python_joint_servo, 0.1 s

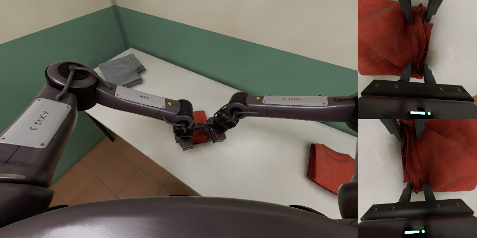R joints 88 44 -117 105 -51 -11 45, 460 -154 18, 14 16 -98, 96 20 17, 30. L joints 89 7 -117 96 -58 -15 99, 428 -37 18, 19 -9 -98, -96 -20 -17, 29. Torso joints 741. Base. Head 0 54. Camera 127 -1 641, 58 0 -81, 0 -100 0
right.servo_j([1.543, 0.776, -2.038, 1.840, -0.891, -0.187, 0.782])
right.gripper.move(0.030)
left.servo_j([1.556, 0.119, -2.041, 1.673, -1.007, -0.255, 1.720])
left.gripper.move(0.029)
torso.move(0.741)
base.move(0.000, 0.000, 0.000)
head.move(0.000, 0.949)

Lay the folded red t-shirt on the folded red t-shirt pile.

right.servo_j([1.535, 0.782, -2.040, 1.842, -0.871, -0.204, 0.771])
right.gripper.move(0.025)
left.servo_j([1.553, 0.119, -2.048, 1.673, -0.999, -0.273, 1.718])
left.gripper.move(0.025)
head.move(0.000, 0.947)
